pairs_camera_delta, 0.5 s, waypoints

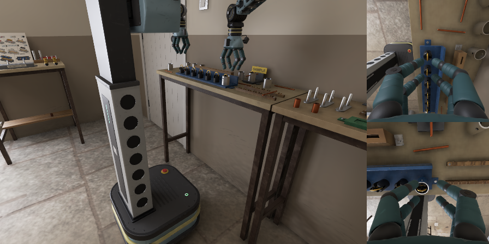R 227 -262 891, 1 90 44, 55 36 -75, 33, tips 19 -25 131, 19 25 131, -19 25 131, -19 -25 131. L -14 -439 1170, 2 91 42, 83 -25 50, 13, tips 19 15 131, 19 -15 131, -19 -15 131, -19 16 131. Base. Camera 1063, -1 -90 -43

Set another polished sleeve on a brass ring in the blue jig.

R: position x=+159 y=+12 z=-18 rotation rx=-0.3 ry=+23.9 rz=+11.2 grip=-1 thumb thumb_x=+0 thumb_y=+0 thumb_z=+0 index index_x=+0 index_y=+0 index_z=+0 middle middle_x=+0 middle_y=+1 middle_z=+0 ring ring_x=+0 ring_y=-1 ring_z=+0 | L: position x=+1 y=+0 z=+0 grip=-1 thumb thumb_x=+0 thumb_y=+0 thumb_z=+0 index index_x=+0 index_y=+0 index_z=+1 middle middle_x=+0 middle_y=+0 middle_z=+0 ring ring_x=+0 ring_y=+0 ring_z=+0 | base forward=+0 left=+0 turn_left=+0.0
